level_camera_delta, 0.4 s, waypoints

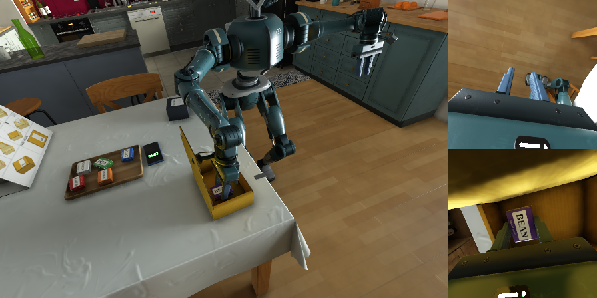R -62 577 458, -19 98 -8, -38 0 92, 47. L 567 431 935, 6 99 -13, -94 1 -35, 33. Base. Camera 1392, -6 66 75, 100 9 0

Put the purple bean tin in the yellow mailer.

R490530497500499500490 L500500500 B500500500
